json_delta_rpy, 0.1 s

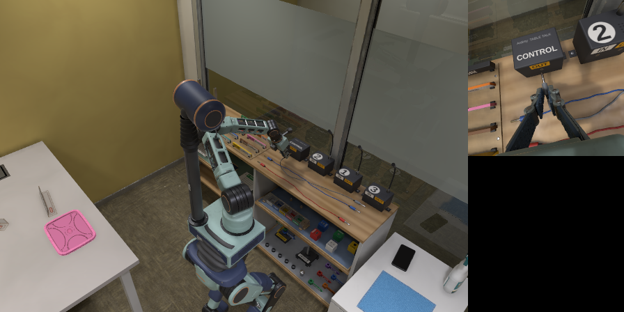R 607 207 61, 48 0 -88, -1 -100 -1, 12. Base. Camera -691 -746 1351, 53 56 -63, 72 -69 -1

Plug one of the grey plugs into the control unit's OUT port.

{"arm": {"position": {"x": 4.7, "y": -0.4, "z": 0.2}, "rotation": {"roll": -0.1, "pitch": -0.2, "yaw": 0.0}, "grip": 0.00}}
